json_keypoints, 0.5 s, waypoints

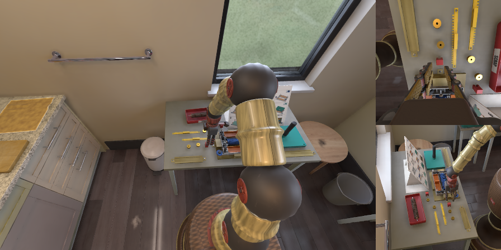R 525 -106 86, 0 -1 -100, 98 -21 0, 34. Base. Camera 50 171 951, 58 -16 -80, -27 -96 0
{"arm": {"points": [525.9, -104.1, 205.9, 499.3, -99.9, 86.0, 551.7, -111.2, 85.9]}, "base": [0.0, 0.0, 0.000]}

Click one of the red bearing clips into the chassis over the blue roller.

{"arm": {"points": [533.2, -86.5, 186.7, 507.2, -81.2, 66.7, 559.6, -92.4, 66.8]}}
